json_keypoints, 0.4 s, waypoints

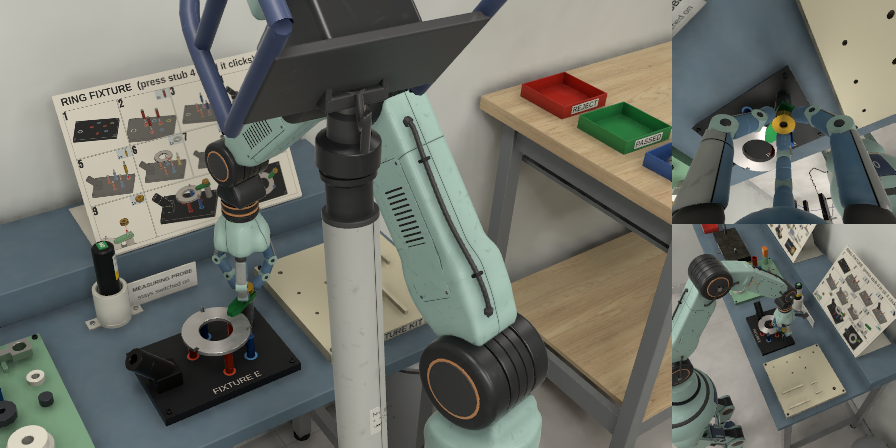R 454 89 84, 1 -1 -100, -88 -48 0, 24, tips 0 -20 147, 17 10 147, -19 10 146. Base. Camera -555 562 978, 69 -45 -57, -53 -85 2
{"arm": {"points": [452.9, 90.5, 204.0, 473.3, 99.7, 84.0, 434.4, 78.5, 84.0], "thumb": [0.0, -20.0, 146.9], "index": [16.7, 9.6, 146.8], "middle": [-18.7, 10.0, 146.1]}, "base": [0.0, 0.0, 0.000]}

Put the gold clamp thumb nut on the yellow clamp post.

{"arm": {"points": [452.8, 91.6, 203.1, 473.7, 112.3, 83.0, 434.5, 67.3, 83.2], "thumb": [0.0, -28.0, 146.9], "index": [24.6, 14.0, 146.8], "middle": [-24.1, 13.9, 146.1]}, "base": [0.0, -0.1, 0.000]}
